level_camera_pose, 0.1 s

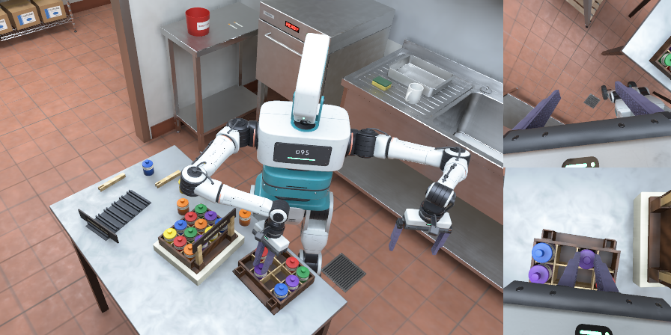R 82 1323 874, -19 97 -17, -66 1 75, 32. L 573 1157 846, 0 100 0, -100 0 9, 128. Base. Camera 1406, 3 69 72, 100 -4 0
R520831469481597483434501575032 L643789462500600500400500509128 B500500500

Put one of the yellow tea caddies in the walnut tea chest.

R520829469
